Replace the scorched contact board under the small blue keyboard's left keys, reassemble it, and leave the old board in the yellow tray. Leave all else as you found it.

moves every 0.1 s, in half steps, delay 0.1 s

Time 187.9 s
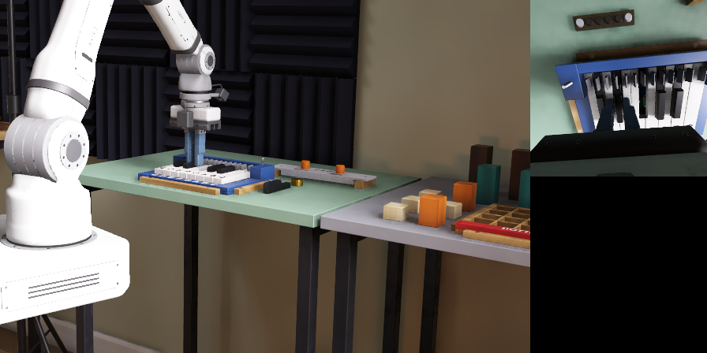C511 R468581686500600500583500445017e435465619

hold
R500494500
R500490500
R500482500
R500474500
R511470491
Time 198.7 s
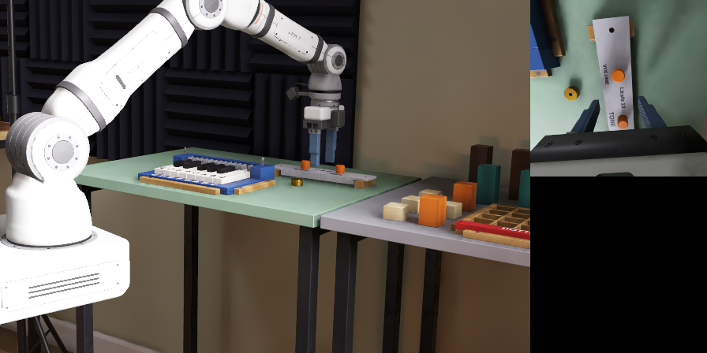C511 R541579691500600500552500586063e474492632

R500520500
R498510501
R500504500
hold
R500500500500500500482
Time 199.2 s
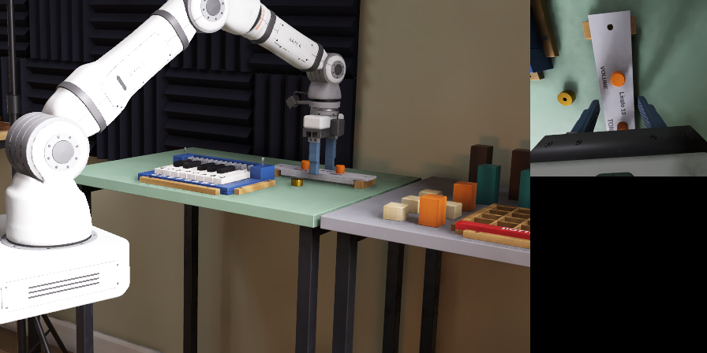C511 R541584691500600500552500586063e475494633

hold
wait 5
R500500500500500500493
R500500500500500500504
hold
hold
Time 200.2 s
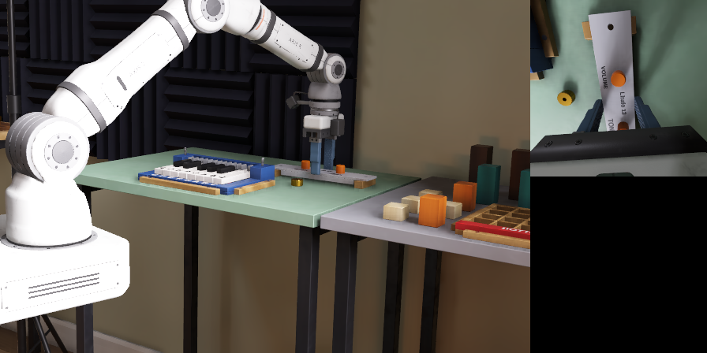C511 R541584691500600500552500586051e475494633

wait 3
R499494498
R499486498
R500476500
R498468501
R478460501
R457454501
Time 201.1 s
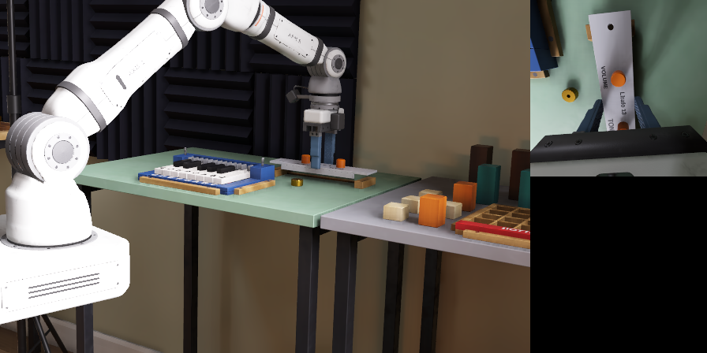C511 R540579691500600500552500586051e474492632

R434456502500502500500
R417464505
R407472505500502500500
R404478504500502500500
R406484503501502502500
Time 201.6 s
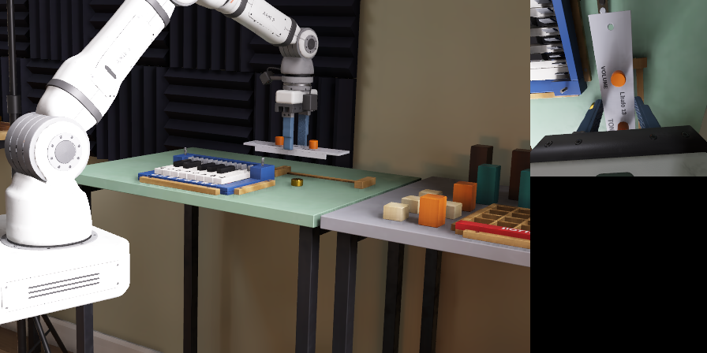C511 R522570692501600500553500585051e462480628

R412492503501502502500
R429500502500502500500
R451506502
R475506502
hold
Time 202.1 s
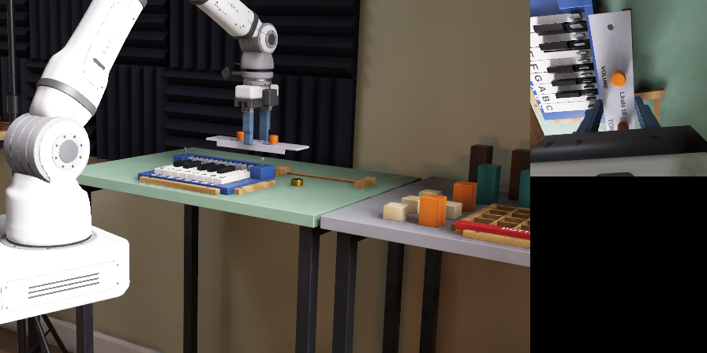C511 R502568693501600500554500584051e450472625

hold
hold
R481498495
R460498489
R444498487
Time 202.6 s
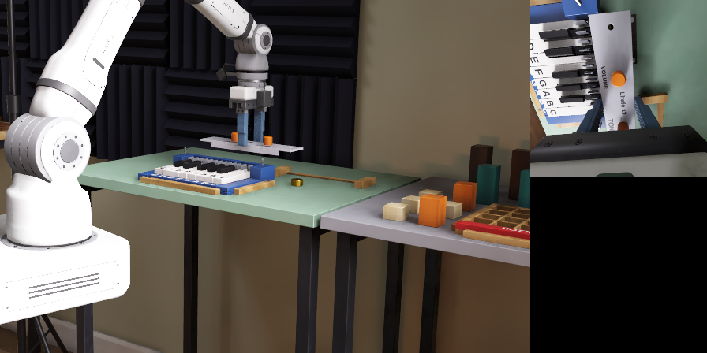C511 R498569692500600500554500584051e449472624

R442502486
R449504487
R460504489
R475508493
R486510497
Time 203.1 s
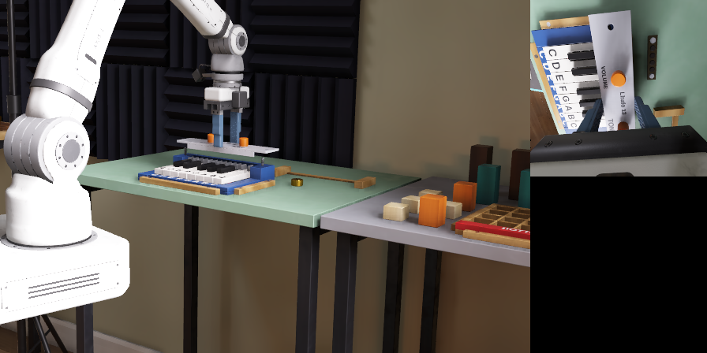C511 R485570689500600500554500584051e441467620

R496510500
R499512498
R500516500
R500516500
R500510500
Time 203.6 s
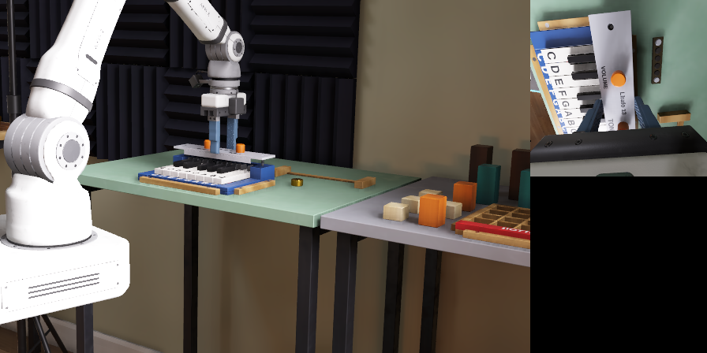C511 R484573689500600500554500584051e441467621

hold
hold
R500508500
R500516500
R500516500
R500510500
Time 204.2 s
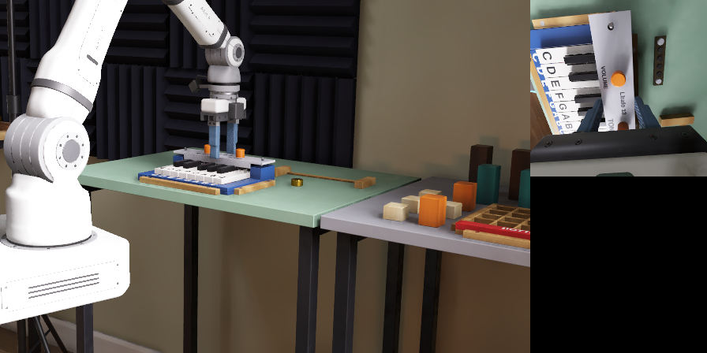C511 R484576689500600500554500584051e442468622

hold
hold
R500502500500500500512
hold
hold
hold
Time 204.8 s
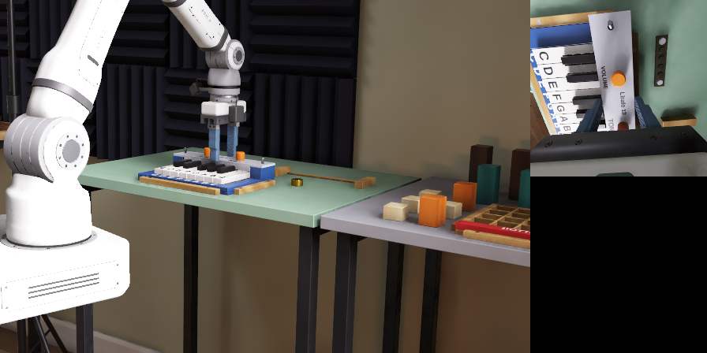C511 R484578689500600500554500584057e442469622

hold
R500494500
R500488500
R500482500
R504476498500500500471
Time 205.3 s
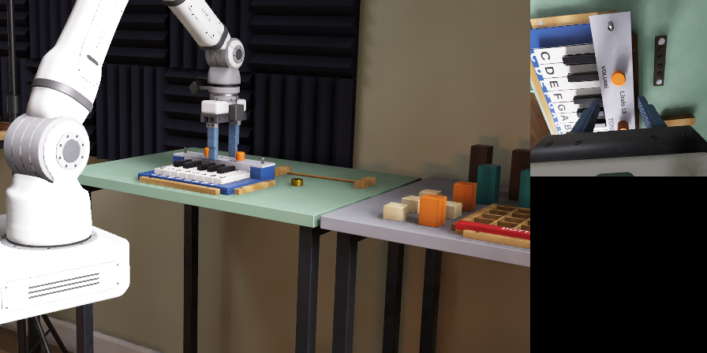C511 R484576689500600500554500584063e442468622

R517468493
R536464487500496500500
R559472479501494502500
R575482472500492500500
R582494469500490500500
